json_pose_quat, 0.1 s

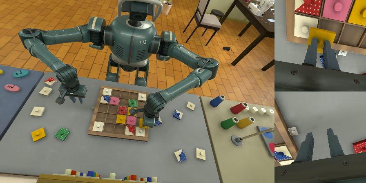R 430 -236 69, 0 0 -100, 2 -100 0, 28. L 501 131 66, 1 -1 -100, -100 3 -1, 13. Base. Camera 766 7 704, -58 9 -81, -7 98 16
{"right": {"position": [0.430, -0.236, 0.069], "rotation": [0.000, 1.000, 0.012, -0.002], "gripper": 0.028}, "left": {"position": [0.501, 0.131, 0.066], "rotation": [0.003, -0.695, 0.719, -0.007], "gripper": 0.013}, "base": [0.000, 0.000, 0.000]}

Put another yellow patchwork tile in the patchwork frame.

{"right": {"position": [0.447, -0.289, 0.069], "rotation": [0.002, 1.000, 0.012, -0.001]}, "left": {"position": [0.466, 0.098, 0.065], "rotation": [0.001, -0.697, 0.717, -0.003], "gripper": 0.000}}
